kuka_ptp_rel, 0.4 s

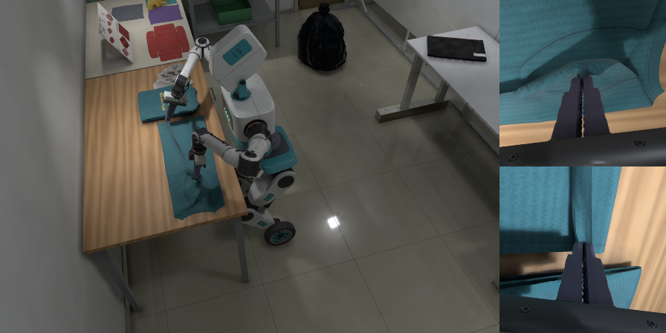R joints 122 72 -119 134 -107 73 -24, 441 -289 51, 46 -2 -89, 88 -3 46, 3. L joints 142 56 -125 132 105 -75 66, 374 225 102, 23 -1 -97, 3 100 0, 4. Torso joints 228. Base. Camera 408 1516 1580, -15 -64 -75, -96 28 -5

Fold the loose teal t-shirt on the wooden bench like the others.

R: PTP_REL {A1 -1.04, A2 1.75, A3 -1.12, A4 3.08, A5 -2.99, A6 -0.28, A7 2.01}
R: GRIP(0.0)
L: PTP_REL {A1 -5.83, A2 2.98, A3 0.77, A4 5.78, A5 -4.59, A6 -0.33, A7 4.45}
L: GRIP(6.2)
